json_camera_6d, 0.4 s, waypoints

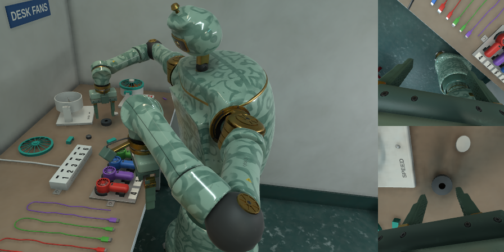R -387 -53 1306, -7 86 51, 90 -16 40, 60. L -112 152 709, -6 85 52, -35 -50 79, 110. Base. Camera 707, 7 -85 -51
{"right": {"position": [-0.387, -0.053, 1.306], "rotation": [-0.424, -0.492, 0.761, 0.903, -0.164, 0.397], "gripper": 0.060}, "left": {"position": [-0.112, 0.152, 0.709], "rotation": [-0.935, 0.129, -0.330, -0.348, -0.504, 0.790], "gripper": 0.110}, "base": [0.000, 0.000, 0.000]}

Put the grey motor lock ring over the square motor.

{"right": {"position": [-0.390, -0.023, 1.333], "rotation": [-0.424, -0.485, 0.765, 0.903, -0.160, 0.398], "gripper": 0.060}, "left": {"position": [-0.112, 0.152, 0.709], "rotation": [-0.935, 0.128, -0.330, -0.348, -0.504, 0.790], "gripper": 0.110}, "base": [0.000, 0.000, 0.000]}
